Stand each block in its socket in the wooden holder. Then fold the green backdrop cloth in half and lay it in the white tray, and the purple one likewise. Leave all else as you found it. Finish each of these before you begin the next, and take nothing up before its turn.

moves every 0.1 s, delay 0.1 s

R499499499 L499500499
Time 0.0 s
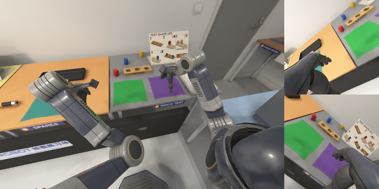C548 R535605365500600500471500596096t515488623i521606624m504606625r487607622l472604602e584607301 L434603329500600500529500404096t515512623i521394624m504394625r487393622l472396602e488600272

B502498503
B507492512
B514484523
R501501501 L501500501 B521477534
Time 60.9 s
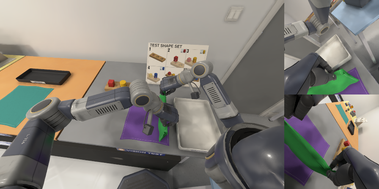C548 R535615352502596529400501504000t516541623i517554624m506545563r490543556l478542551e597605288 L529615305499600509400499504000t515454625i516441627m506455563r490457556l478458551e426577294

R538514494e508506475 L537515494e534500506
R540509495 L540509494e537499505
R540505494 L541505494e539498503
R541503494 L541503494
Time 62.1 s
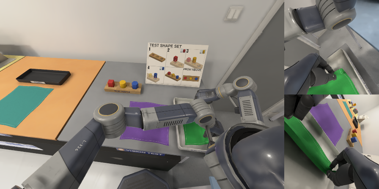C548 R585632346502596529400500504000t516541623i517554624m506545563r490543556l478542551e603609265 L579632299499600509400498504000t515454625i516441627m506455563r490457556l478458551e475579291

R510518498 L509521498
R505514498 L505516499
R502507498 L501509499
hold
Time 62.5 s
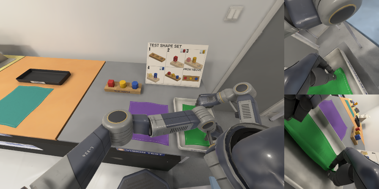C548 R589640346502596529400501504000t516541623i517554624m506545563r490543556l478542551e601611263 L583641299499600509400499504000t515454625i516441627m506455563r490457556l478458551e481583287

R499499499 L499499498
hold
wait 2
Rt501512495i502488495m500500501l500500501 Lt502481492i504522491m500500501l500500501
R499498499t499493501i499507501m500499505r500499502l501499503 L500498499t500505500i501502498m500502503r500502504
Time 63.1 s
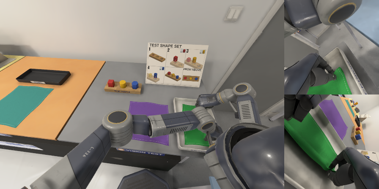C548 R589640346502596529400501504000t516541623i517554624m506545563r490543556l478542551e601611263 L583641299499600509400499504000t515454625i516441627m506455563r490457556l478458551e481583286

Rt499471502i498528502m500499510r500498507l501498507 Lt499531501i499479500m500501508r500504506l501501504
Rt499464502i498531502m500500507r500498505l501498505 Lt500539500i499473499m500501509r500502505l501502505
R500493499i499531500m500500503r500499503 L499493499t500536499i499471499
R500484499t500485499i500515499m500500504r500500502l500500502 L498485499r500500502
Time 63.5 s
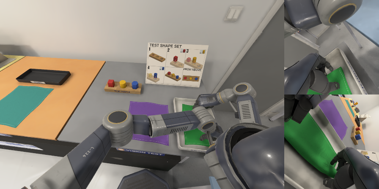C548 R589640346502596529400501504035t515513625i515580626m506544571r490541562l478539557e601611263 L583641299499600509400499504030t515484626i515421626m506457572r490460562l479460555e481583286

R499475499i500506499 L493475499m500500502r500500502l500500502
R495469499m500500503r500500502e510487506 L485469500i500498500r500500502e486484512
R477469502498501500500r500500502l501500502e508488510 L469469503r500500502l500500502
R458474504495502500500r500500502 L454473504498501500500r500500502
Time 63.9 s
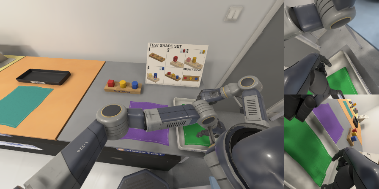C548 R588629346502596529400501504048t515504624i515590625m506544574r490541564l478539558e604608264 L579630299500600509400499504049t515497624i515410625m506457574r490460564l478460558e477579290

R446483506493502500500r500500502 L444483505497502501500r500500502
R443492506493502501500 L441493505497503501500l500501501e447507509
R443500506493502501500 L441500504497503501500e446509504
R444504506493503502500 L442503504497503501500e447510499
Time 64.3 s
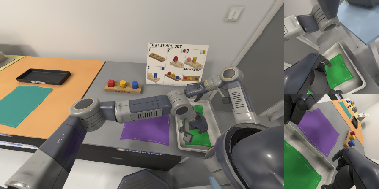C548 R565623349503598519400501507048t515503624i515590625m506544574r490541566l479539560e604606273 L555624301500600506400499507049t515497624i515410625m506457574r490460566l478461559e456579296

R444505506492503502500 L442505504497503501500l501500500e448512494
R443505506492503501500 L441505504497502501500e448511490
R443506506493502501500 L441507504497502501500e450510486
R445509505494502501500 L442509504497503500500e453512481
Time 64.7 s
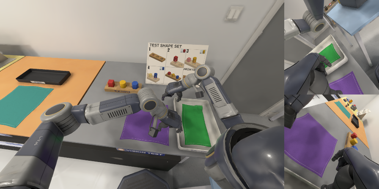C548 R540626351502600506401501511048t515503624i515590625m506544574r490541566l479539560e598606285 L529625303499600503401499511049t515497624i515410625m506457574r490460566l479461559e432583294

R448517505495502501500 L445517504e457515477
R452525504 L450525503499501501500
R463524503499501500500 L462525503499501501500
R476519502 L475519502
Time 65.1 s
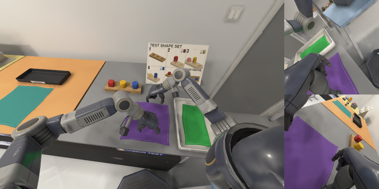C548 R518634353501600499401501513048t515503624i515590625m506544574r490541566l479539560e589607295 L507634305499600500401499513049t515497624i515410625m506457574r490460566l479461559e413590283

R488511500 L488511500
R497502499501500501500
hold
hold
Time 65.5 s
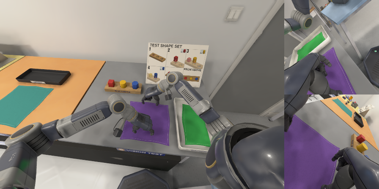C548 R513638354501600499401501514048t515503624i515590625m506544574r490541566l479539560e585609297 L502638305499600499401499514049t515497624i515410625m506457574r490460566l479461559e408593279

R500508499e501500499 L499508499
R499515499 L499515499
R499514499 L499514500
R500509499 L500509499
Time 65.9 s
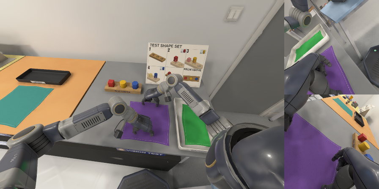C548 R513642354501600499401501514048t515503624i515590625m506544574r490541566l479539560e585610296 L502642305499600499401499514049t515497624i515410625m506457574r490460566l479461559e409595278

L500504499
hold
Lt500499500
hold
Ri501499501
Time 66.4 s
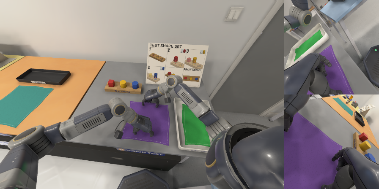C548 R513644354500600499401500514048t515504624i515590625m506544574r490541566l479539560e585611295 L502644306500600500401500514048t515497624i515411625m506457574r490460566l479461559e409596278

Li501499500
R500500499 L500500498
R500500499
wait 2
R500500498t500506500i500497500 L500500499t500495500i500506500
L500500500
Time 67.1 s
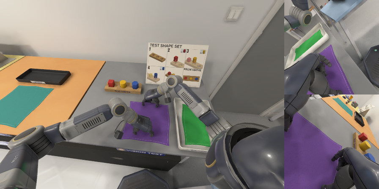C548 R513644354500600499401500514048t515504624i515590626m506544574r490541566l479539560e585611295 L502644306499600500401499513048t515496624i515411625m506457574r490460566l479461559e409596278

R500500498
Rt500505500i500496500 Lt500496500i500506500
Rt500505500 Lt500496500i500506500
Ri500496500 Li500506500
Rt500504500i500495500 Lt500496500i500506500
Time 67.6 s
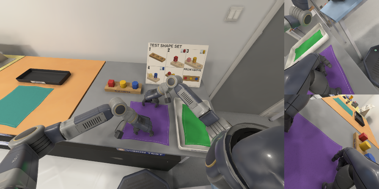C548 R513644354500600499401501514041t515510624i515588625m506544574r490541566l479539560e585611295 L502644306499600499401499514038t515489624i515416625m506457574r490460566l479461559e409596278

L499500499
Rt500503500i500495500 Lt499497500i500506500
Rt500503500i500495500 Lt500497500
Rt500503500 Lt500497500i500505500
Rt500503500i501495500 Lt500497500i500505500
Rt500499500i501495500 Lt500496500
Lt500496500i501505500
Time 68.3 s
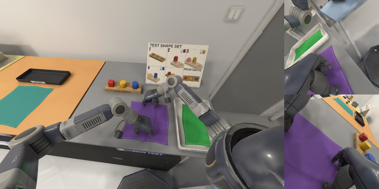C548 R513644354501600499401501514036t515513624i515584625m506544574r490541566l479539560e585611295 L502643306499600499401499514030t515483624i514421625m506457574r490460566l479461559e409596278

Ri500495500 Lt500496500i501505500
Ri500495500 Lt500496500
Ri500495500 Lt500496500i500502500
Ri500495500 Lt500496500i501500500
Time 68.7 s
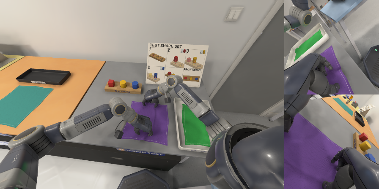C548 R513644354500600499401501514036t515512624i515582625m506544574r490541566l479539560e585611295 L502643306499600500401499514025t515479624i515422625m506457574r490460566l479461559e409596278

Lt500496500
Ri500495500 Lt500496500
Rt500504500i501496500 Lt500496500
R500500499t501513499i502488499m500500497r500500498l500500498 Lt500496500
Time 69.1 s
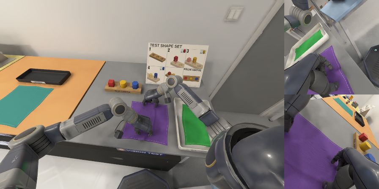C548 R513644354500600499401500514035t515512624i514581625m506544574r490541566l479539560e585611295 L502643306499600500401499514020t515474625i515421625m506457574r490460566l479461559e409596278

Rt501521497i502480497r500500497 Lt500496500
Rt501522496i502477496m500500497l501500497 Lt500496500
Rt501518496i502481496m500500497r500500497 Lt500496500
Rt501514497i502487497m500500497r500500497l501500497 Lt500496500
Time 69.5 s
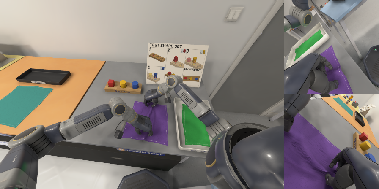C548 R513644354501600499401501514004t516533621i517560622m506544571r490541563l479539557e585611295 L502643306499600500401499514016t515470625i515421625m506457574r490460566l479461559e409596278

Rt501510498i501491498m500500497 Lt500495500
Rt500508498i500493498m500500497r500500497l500500498 L500500498
Rt501509497i501491497m500500497l500500498 Lt500494499
Rt501510497i502490497m500500497r500501497l500500498 Lt500493499
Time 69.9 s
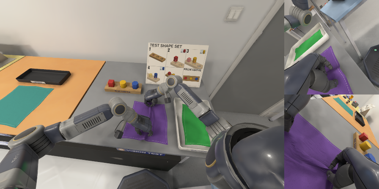C548 R513644354501600499401501514000t516540621i517554622m507544567r490540560l479539555e585611295 L502643306499600500401499514014t515468625i515421625m506457574r490460566l479461559e409596278

Rt501511497i502489496m500500497l500501498
Rt501512496i502488495l500501498 L500500499t500496500
Rt501513496i502487495m500501498r499501498 Lt500497500i500499500
Rl500501499 Lt500497500
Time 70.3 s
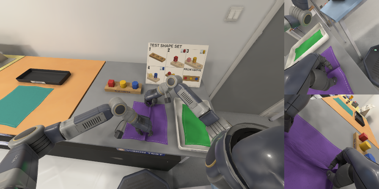C548 R513643354501600499401501514000t516540622i518554623m507544564r490541557l479540552e585611295 L502643306499600500401499514007t515461625i515422625m506457574r490460566l479461559e409596278

Rm500501499r499501499l500501499 Lt500496500
R500500499t500514495i500485494r500502499 L500499499t500496500
Lt500495500
Lt500496500
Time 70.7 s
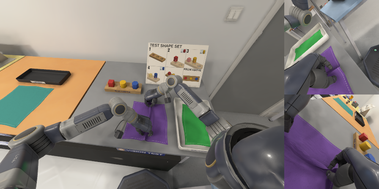C548 R513643354501600499401501514000t516540622i517554624m507545563r490543556l478541551e585611295 L502643306499600499401499514004t515457625i515421625m506457574r490460566l479461559e409596278

Rt502515494 Lt500497500
Ri503485493 Li500501500
Lt501491497i501512499m500500498r500500499l500500499
Lt501483493i501520497m500500497r500500497l500500497
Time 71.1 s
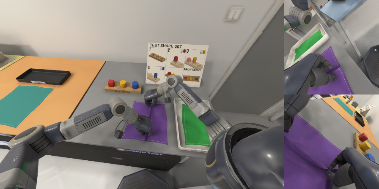C548 R513643354501600499401501514000t516540622i517554624m507545563r490543556l478541551e585611295 L502643306499600499401499514000t515454625i515422625m506456574r490460566l479461559e409596278

Lt499500500i499502500m499500500r500500501l500500501
Li499501501m500500501r500500501
Lt500499500i500502500r500500501l500500501
Lt501488495i501513497m500500497r500500497l500500498
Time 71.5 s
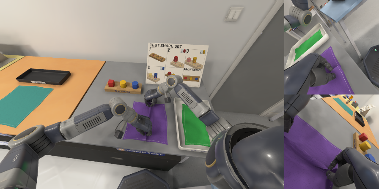C548 R513643354501600499401501514000t516540622i517554624m507545563r490543556l478541551e585611295 L502643306499600500401499514000t515451624i515430625m506456574r490460566l479461560e409596278

Lt503479491i503520494
Lt499504501i499499501m500501501r500500501l500500501
Lt500496499i500504500m500501501r500500501l500500501
Lt501488495i501513496m500501499r500499499l500499499
Lt502481491i503519493m500500497r500500497l501500497
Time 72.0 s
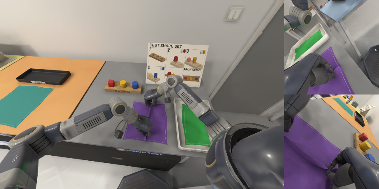C548 R513643354501600499401501514000t516540622i517554624m507545563r490543556l478541551e585611295 L502643306499600500401499514000t515450624i515434625m506456573r490460565l479461559e409596278

Lm500500497r500500497l501499497
Li503519494m500500497r500500497l501499498
Lt502482492m500500497r500500497l500500498
R500500499 L499498499m500500497l500500498
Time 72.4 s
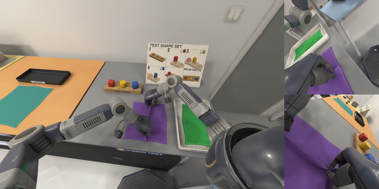C548 R513643354501600499401501514000t516540622i517554624m507545563r490543556l478541551e585611295 L502643306499600500401499514000t516449623i516435625m506455570r490460561l479460555e409596278

R500496499 L499495499m500500497r500500497l500500498
R500492499 L500492499m500500497l500499498
R499487499 L500488499m500500497r500499498l500499498
R499485499 L500485499m500500497r500499498l500499498e498491504
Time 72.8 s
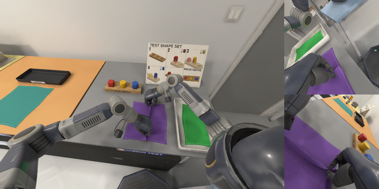C548 R513641353501600499401501514000t516540622i517554624m507545563r490543556l478541551e585610295 L502641306499600499401499514000t516449623i516435625m506455567r490460558l479459553e409595278

R500486499 L500486499m500500497e498491504
R500489498 L500489499r499499499
R499493498 Lm500500498
R499497499 Lm500500498r499498499
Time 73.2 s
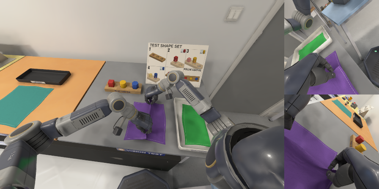C548 R513636353501600499401501514000t516540622i517554624m507545563r490543556l478541551e586608297 L502636306499600500401499514000t516449623i516435625m506454565r490459556l478458551e408592280

hold
Lm500501498
R500496499 L499495499
R500483499501499500500 L500483498
R500469499503499500500 L500469498501499500500
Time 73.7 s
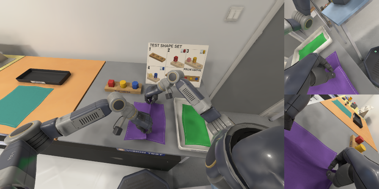C548 R513635353501600499401501514000t516540622i517554624m507545563r490543556l478541551e586608298 L502635306499600499401499514000t516449623i516435625m506454564r490457556l478458551e408591280

R500457498504499499500e506480514 L502457498502499500500e499478510
R504451498505499499500e509476514 L507452498502499500500e503473514
R515455497508498499500 L518456497503498500500e512474517
R526467496510498499500 L529467497503498499500e522478519
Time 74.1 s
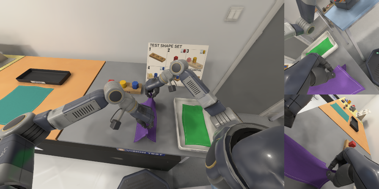C548 R514618354502600505401501512000t516540622i517554624m507545563r490543556l478541551e589600303 L504618306499600502401499512000t516449623i516435625m506454564r490457556l478458551e409583284

R531484495512497499500 L535483496504498499500
R530497496512497499500 L534497496504497500500
R522503497510498499500 L527503497504497500500
R514504498507498499500 L517504498503498499500
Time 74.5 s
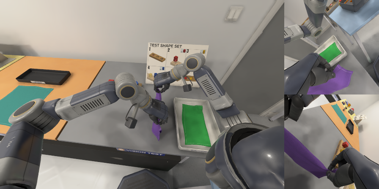C548 R526609353502597523400500508000t516540622i517554624m507545563r490543556l478541551e595600296 L518609305499600507400498509000t516449623i516435625m506454564r490457556l478458551e419575292

R506502498504499499500 L507503498
hold
hold
hold
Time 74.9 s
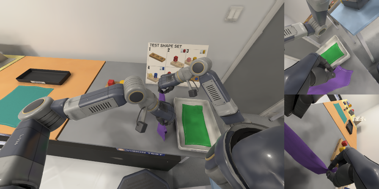C548 R531610353503596529400501507000t516540622i517554624m507545563r490543556l478541551e597603291 L523611305499600509400499507000t516449623i516435625m506454564r490457556l478458551e423575293

hold
hold
hold
L499499499
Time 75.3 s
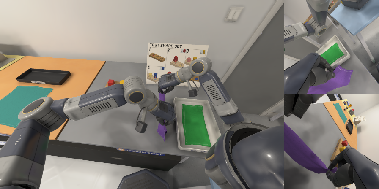C548 R530610353503596529400501507000t516540622i517554624m507545563r490543556l478541551e597603291 L523611305499600510400499507000t516449623i516435625m506454564r490457556l478458551e422576293

hold
hold
hold
hold
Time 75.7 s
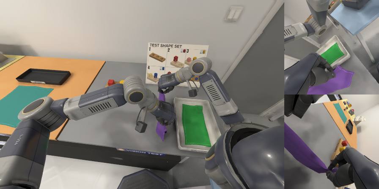C548 R531610353503596529400501507000t516540622i517554624m507545563r490543556l478541551e597603291 L523610305500600509400499507000t516449623i516435625m506454564r490457556l478458551e422576293

hold
hold
hold
hold
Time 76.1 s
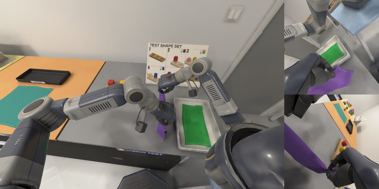C548 R531610353503596529400501507000t516540622i517554624m507545563r490543556l478541551e597603291 L523610305500600510400499507000t516449623i516435625m506454564r490457556l478458551e422576293

hold
hold
hold
hold
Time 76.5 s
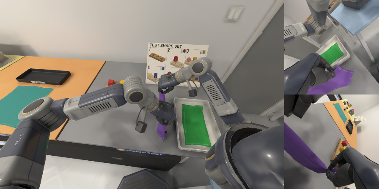C548 R530610353503596529400501507000t516540622i517554624m507545563r490543556l478541551e597603291 L523610305499600510400499507000t516449623i516435625m506454564r490457556l478458551e422576293

R507507498 L507507498
R516515497 L516514497
R526518496 L526518495e521505505
R532519495 L533519494e528503506
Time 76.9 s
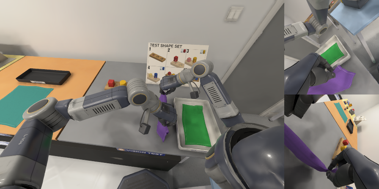C548 R534614353503596529400501507000t516540622i517554624m507545563r490543556l478541551e598605288 L526614304500600509400499507000t516449623i516435625m506454564r490457556l478458551e426577294

R536515494 L537515494e533502506
R539509494 L538510494e536501505
R540505494 L539505494e538500503
R540503494 L540503494e539499501
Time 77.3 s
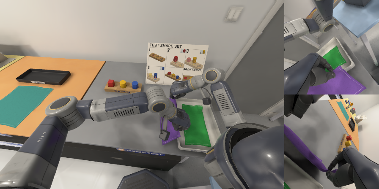C548 R550621351502596529400500507000t516540622i517554624m507545563r490543556l478541551e599609277 L542620302499600509400498507000t516449623i516435625m506454564r490457556l478458551e440578296

R541503494 L540503494e540498499
R540504494 L540504494e539497497
R540506495 L540506494e539499494
R539509495 L539509494e539501491
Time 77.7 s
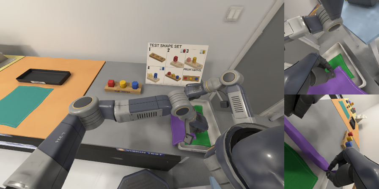C548 R568623349502596529400500507000t516540622i517554624m507545563r490543556l478541551e602609269 L560623301499600509400498507000t516449623i516435625m506454564r490457556l478458551e457577296

R537514494 L537514494e537502489
R534518495 L533519495
R526521496 L525522496
R517522497e499501494 L518522497
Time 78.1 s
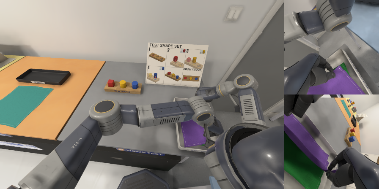C548 R584629347502596529400500507000t516540622i517554624m507545563r490543556l478541551e603609265 L576629299499600509400498507000t516449623i516435625m506454564r490457556l478458551e474577292

R510519498 L510519498
R506515498 L505515498
R502508498 L502509498
hold
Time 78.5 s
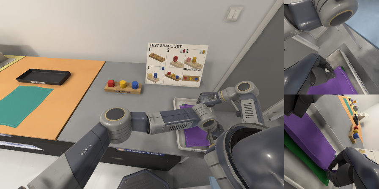C548 R590638346503596529400501507000t516540622i517554624m507545563r490543556l478541551e602610262 L582638298499600509400499507000t516449623i516435625m506454564r490457556l478458551e480581288

hold
R499499499
R500499499
R503500499 L501500499
R506500498 L502501499
